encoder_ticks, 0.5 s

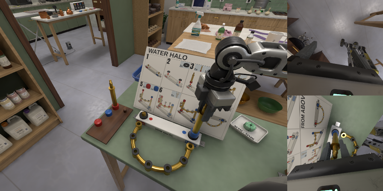R joints 103 86 -103 132 -90 90 -25, 304 -326 1011, 0 0 -100, -95 33 0, 27. L joints 6 113 2 102 114 -93 12, 341 455 1150, 0 0 -100, 0 -100 0, 110. Torso joints 464. Base. Head -23 41. Camera 117 -33 1345, 69 -29 -66, -39 -92 0
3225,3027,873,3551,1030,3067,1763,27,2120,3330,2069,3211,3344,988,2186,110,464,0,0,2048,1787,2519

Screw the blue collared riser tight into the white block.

3181,3029,917,3547,1030,3065,2475,0,2117,3331,2071,3210,3344,989,2186,110,464,0,0,2048,1789,2518
